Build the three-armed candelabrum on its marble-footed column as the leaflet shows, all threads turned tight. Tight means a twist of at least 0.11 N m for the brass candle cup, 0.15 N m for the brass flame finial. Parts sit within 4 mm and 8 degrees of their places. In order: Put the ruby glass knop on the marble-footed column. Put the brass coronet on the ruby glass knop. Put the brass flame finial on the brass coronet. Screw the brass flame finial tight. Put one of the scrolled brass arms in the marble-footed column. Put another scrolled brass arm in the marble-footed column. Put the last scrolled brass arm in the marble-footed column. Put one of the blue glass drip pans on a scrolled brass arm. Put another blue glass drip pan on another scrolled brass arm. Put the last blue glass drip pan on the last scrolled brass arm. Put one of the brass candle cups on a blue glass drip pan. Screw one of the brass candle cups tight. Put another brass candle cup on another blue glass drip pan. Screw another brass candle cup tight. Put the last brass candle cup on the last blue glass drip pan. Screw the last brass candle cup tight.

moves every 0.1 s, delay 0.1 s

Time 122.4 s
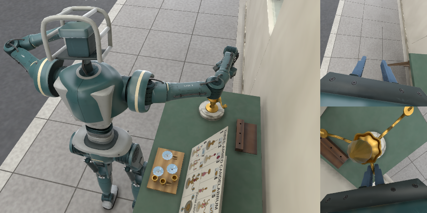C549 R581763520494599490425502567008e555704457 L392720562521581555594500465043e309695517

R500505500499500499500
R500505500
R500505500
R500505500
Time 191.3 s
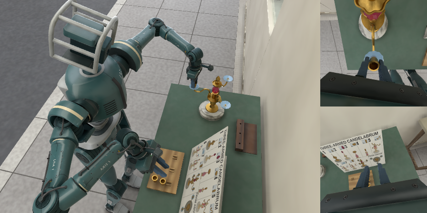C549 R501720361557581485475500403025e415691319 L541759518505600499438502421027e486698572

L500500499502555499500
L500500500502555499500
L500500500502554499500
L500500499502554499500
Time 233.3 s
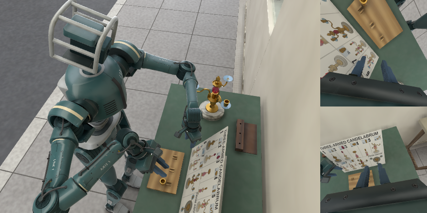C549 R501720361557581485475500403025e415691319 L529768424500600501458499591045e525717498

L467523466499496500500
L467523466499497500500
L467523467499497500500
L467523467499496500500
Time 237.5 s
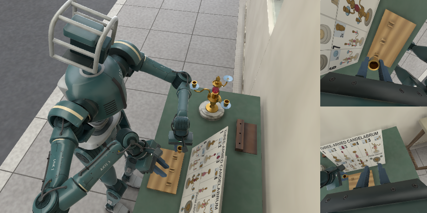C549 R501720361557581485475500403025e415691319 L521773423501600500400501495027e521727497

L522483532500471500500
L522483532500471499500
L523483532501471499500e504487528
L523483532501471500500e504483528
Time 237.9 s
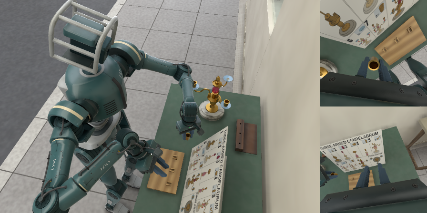C549 R501720361557581485475500403025e415691319 L530766435502600500410502457027e522726507

L523483531500471500500
L522483531500471500500e501484526
L522483532501471500500e501480526
L523482532501471500500
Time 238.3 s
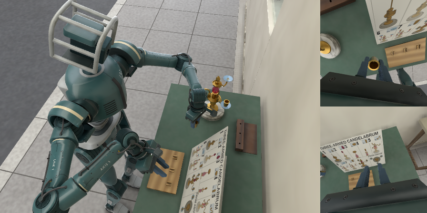C549 R501720361557581485475500403025e415691319 L540758451502600501442502419027e523716522

L522482532501471500500
L522483532500471500500
L523483532500472500500e496484521
L523482532501472500500e496481520
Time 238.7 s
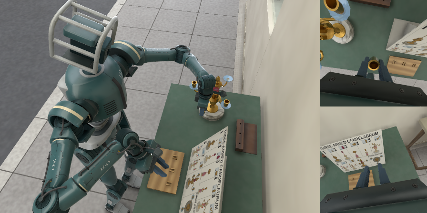C549 R501720361557581485475500403025e415691319 L549751464501600502477502403027e521713530

L522482532501471499500e496485516
L522483531501471499500e496489513
L522483531501471500500
L522482532501471500500
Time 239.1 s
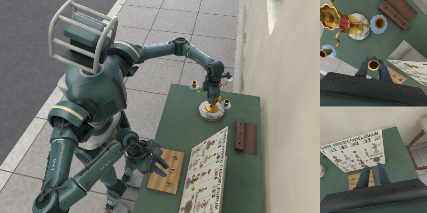C549 R501720361557581485475500403025e415691319 L560742480500600503527503404027e519705538

L522482532501472500500e496484511
L522483532501472500500e496484510
L522482531500471500500
L522483531500471500500
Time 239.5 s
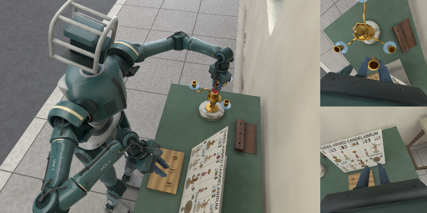C549 R501720361557581485475500403025e415691319 L569734494498600502566503425027e518700542

L522483531501471500500e499489502
L522482532501471500500e501484501
L522482531501471500500e501485497
L521484530501471500500
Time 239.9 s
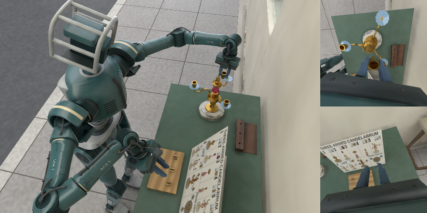C549 R501720361557581485475500403025e415691319 L577727506497600501590504456027e518695542

L520487529501472500500
L518493526501472499500
L516500522501471499500
L512510516501471500500
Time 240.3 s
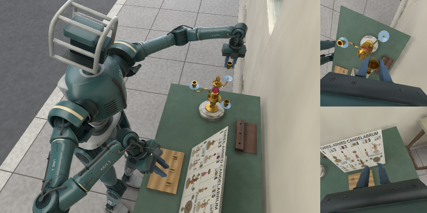C549 R501720361557581485475500403025e415691319 L585723519496600500600504499027e519691539

L509519512500471500500
L505528508500471500500
L502535504500471500500
L501540501500472500500
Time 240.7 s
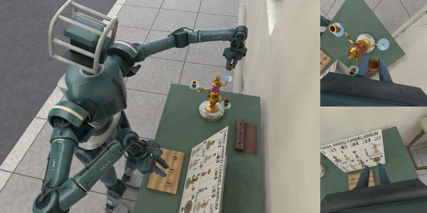C549 R501720361557581485475500403025e415691319 L589732523496600498590505543027e520694538

L501540501500473500500
L503535504500480500500
L505527508500488500500
L504515506500494500500
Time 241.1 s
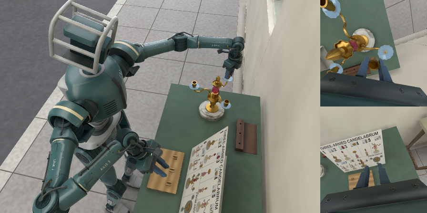C549 R501720361557581485475500403025e415691319 L590749525496600497570505571027e519701540

hold
hold
hold
L502502507
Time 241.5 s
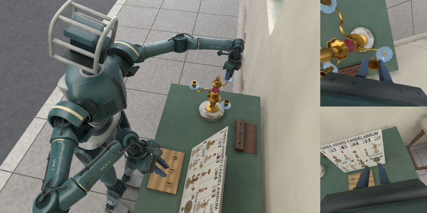C549 R501720361557581485475500403025e415691319 L591751526496600497568505574027e519702539

L505503514500500499500
L506504516
L505505516499500499500
L504506512
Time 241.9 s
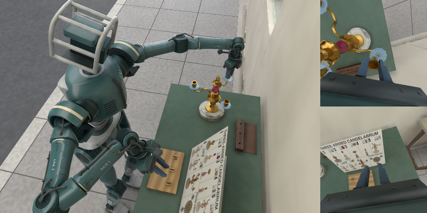C549 R501720361557581485475500403025e415691319 L593753532497600496568505574027e519702538

L502506508
L501504503
hold
hold
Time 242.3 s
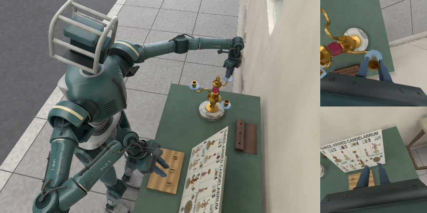C549 R501720361557581485475500403025e415691319 L594755534498600496568505573027e520703537

hold
L500501500
L501503500
L501504500
L500504500
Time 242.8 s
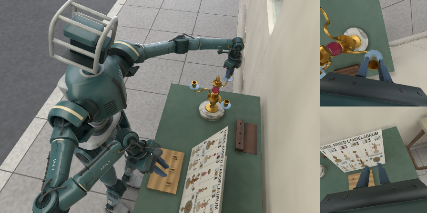C549 R501720361557581485475500403025e415691319 L594756534498600496568505573027e520703537

L500504500
L500504500
L500504499
hold
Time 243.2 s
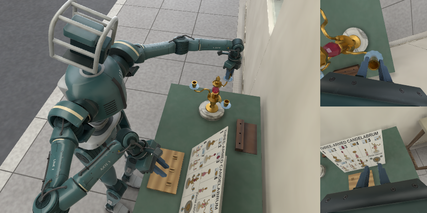C549 R501720361557581485475500403025e415691319 L594757534498600496568505574027e520704537

L500500500
hold
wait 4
L500500500500516499500
L500500500499532499500
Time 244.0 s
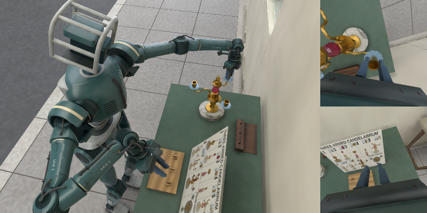C549 R501720361557581485475500403025e415691319 L594757534498600496575504567027e520704537

L500500500498543499500
L500500500498549498500
L500500500498551498500
L500500500498552498500
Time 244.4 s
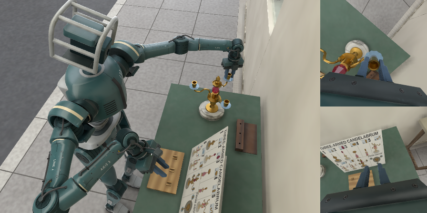C549 R501720361557581485475500403025e415691319 L594757534498600496599502512027e520704537

L500499500498553498500
L500499500499552499500
L500499500499552499500
L500499500498552499500
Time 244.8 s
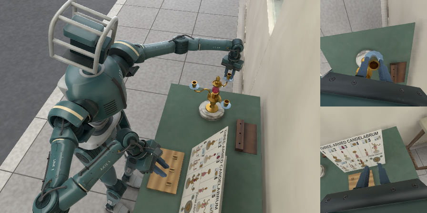C549 R501720361557581485475500403025e415691319 L594757534498600496578499437027e520703538

L500500501498552498500
L500500501498553498500
L500500501498553498500
L501499500499552498500
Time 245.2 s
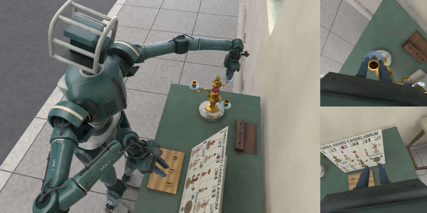C549 R501720361557581485475500403025e415691319 L594757534498600496499496400027e520703538

L501499500499552498500
L501500500498552498500
L500500500498552498500
L500500500498552498500
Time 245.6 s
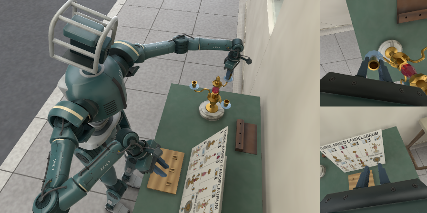C549 R501720361557581485475500403025e415691319 L594757534498600496435496424027e520703537

L500500500498553499500
L500500500498553499500
L500499499498552498500
L500499499498552498500
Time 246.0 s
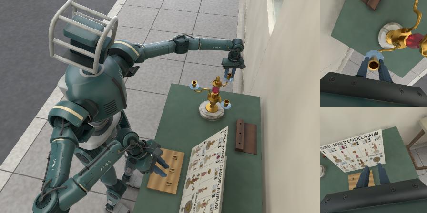C549 R501720361557581485475500403025e415691319 L594757535498600496400498494027e520703537

L500500500498552499500
L500500500498552499500
L500500499498552498500
L499499499498551498500
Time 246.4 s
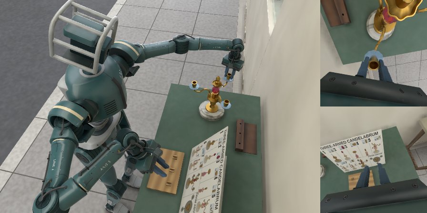C549 R501720361557581485475500403025e415691319 L594757534498600496432502574027e520702537

L499500500499546499500
L500500500499538499500
L500500499499522499500
hold
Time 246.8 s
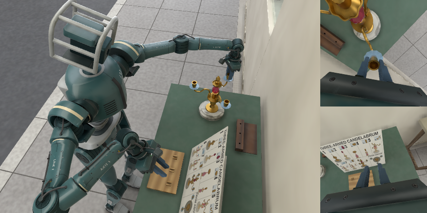C549 R501720361557581485475500403025e415691319 L594757534498600496481504598027e520702537

hold
L499500500501484501511
L500500500501467502500
L500500500501456501500
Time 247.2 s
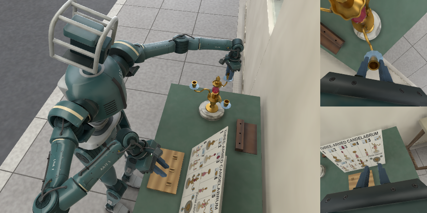C549 R501720361557581485475500403025e415691319 L594757534498600496465503594033e520702537

L500500500502449501500
L500500501502446502500
L500500500501445502500
L500500500502445502500
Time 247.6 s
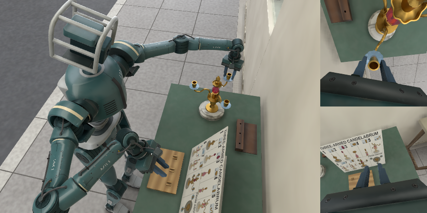C549 R501720361557581485475500403025e415691319 L594757534498600496406500533038e520703537

L500500501502445502500
L500500500502446501500
L500500500502446501500
L500500500501445502500
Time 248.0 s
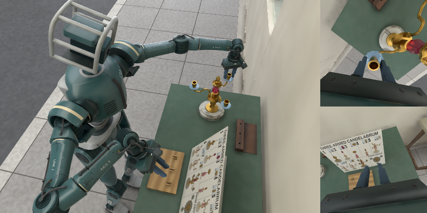C549 R501720361557581485475500403025e415691319 L594757534498600496412497453038e520703537

L500500500501445502500
L499500500502446502500
L499500500502446502500
L500500500502445502500
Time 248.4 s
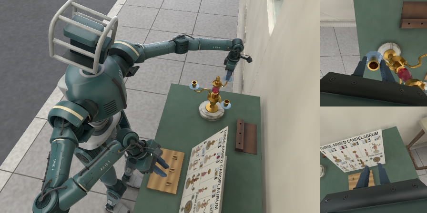C549 R501720361557581485475500403025e415691319 L594757534498600496476495403038e520703537

L500500500502445502500
L500500500502446501500
L500500500502446501500
L500500500502445502500
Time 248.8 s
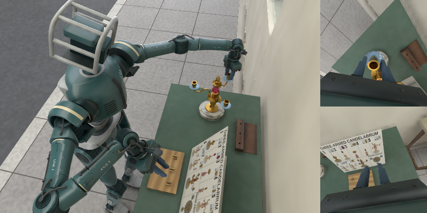C549 R501720361557581485475500403025e415691319 L594757535498600496547497412038e520703538

L500500499501445502500
L500500499501446502500
L500500500502446502500
L500500500502445502500
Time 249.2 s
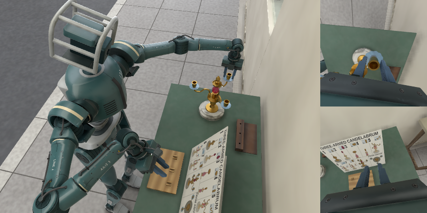C549 R501720361557581485475500403025e415691319 L594757534498600496599501485038e520704537

L500500500502445502500
L500500500502445502500
L500500500502447502500
L500500500501453501500
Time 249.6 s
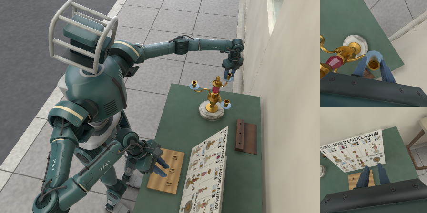C549 R501720361557581485475500403025e415691319 L594757534498600496583504555038e520704537

L500501500501464501483
L500500501500493500500
L500500500499524499500
L500500500499543499500
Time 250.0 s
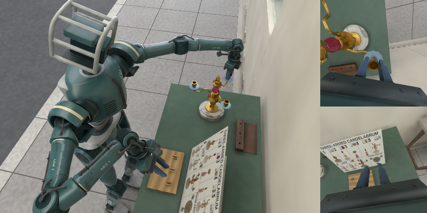C549 R501720361557581485475500403025e415691319 L594757534498600496563504577028e520704537

L500500500499552499500
L500500500498554498500
L500500500498555498490
L500500500498555498500
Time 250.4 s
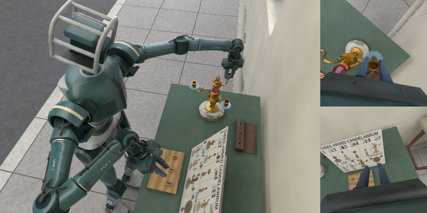C549 R501720361557581485475500403025e415691319 L594757534498600496600502500027e520704537

L500500500498555498500
L500500500499555498500
L500500500499554498500
L500500500498554498500
